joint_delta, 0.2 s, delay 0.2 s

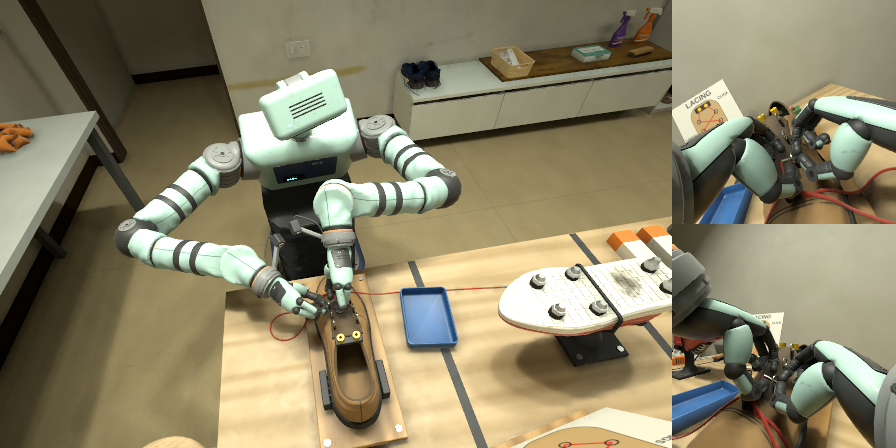R joints 102 68 -62 108 42 -26 112, 693 -30 96, 23 83 -50, 89 3 45, 0, tips 15 31 90, 16 44 92, 6 37 57. L joints 118 42 -57 96 79 -106 122, 692 -18 98, 30 -26 -92, -95 -17 -26, 10, tips 14 -23 91, 14 -56 92, 5 -36 62. Torso joints 23. Base. Camera 1032 -52 705, -67 10 -74, 21 98 -6

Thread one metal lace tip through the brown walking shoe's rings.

R351406726493651381287501t500503499i500498499m500500499 L502500501500501499500501t500500500i500500500m500500500 B500500500
